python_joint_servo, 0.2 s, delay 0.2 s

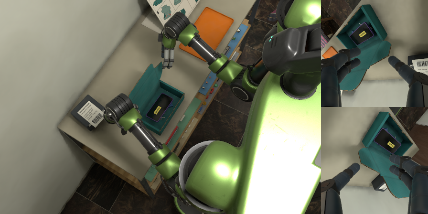R joints 8 3 104 -3 -85 -135, 509 -229 1007, -6 43 -90, -65 67 36, 56, tips 0 -37 146, 12 36 147, -12 36 147. L joints -16 5 103 -13 -88 -110, 505 61 1008, -5 -42 -90, 63 69 -36, 52, tips 0 35 145, 12 -34 146, -12 -34 147. Torso joints 798. Base. Camera 83 360 2325, 23 -28 -93, -84 -54 -5
right.servo_j([0.143, 0.058, 1.818, -0.046, -1.476, -2.359])
right.gripper.move(0.056)
right.move_thumb(0.000, -0.037, 0.146)
right.move_index(0.012, 0.036, 0.147)
right.move_middle(-0.012, 0.036, 0.147)
left.servo_j([-0.283, 0.080, 1.797, -0.219, -1.544, -1.924])
left.gripper.move(0.052)
left.move_thumb(0.000, 0.035, 0.145)
left.move_index(0.012, -0.034, 0.146)
left.move_middle(-0.012, -0.034, 0.147)
torso.move(0.798)
base.move(0.000, 0.000, 0.000)

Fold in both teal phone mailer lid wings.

right.servo_j([0.141, 0.069, 1.807, -0.036, -1.477, -2.378])
right.gripper.move(0.046)
right.move_thumb(0.000, -0.035, 0.146)
right.move_index(0.012, 0.034, 0.147)
right.move_middle(-0.012, 0.034, 0.147)
left.servo_j([-0.282, 0.091, 1.783, -0.210, -1.532, -1.942])
left.gripper.move(0.053)
left.move_thumb(0.000, 0.036, 0.145)
left.move_middle(-0.012, -0.035, 0.146)
